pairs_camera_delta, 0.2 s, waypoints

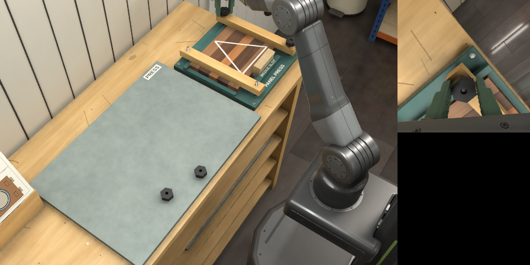R 86 -412 1652, 0 59 81, 95 -26 19, 34. Base. Camera 1175, 0 -59 -81

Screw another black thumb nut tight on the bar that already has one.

position x=+0 y=+0 z=-1 rotation rx=+0.0 ry=+16.2 rz=+22.2 grip=-11 | base forward=+0 left=+0 turn_left=+0.0
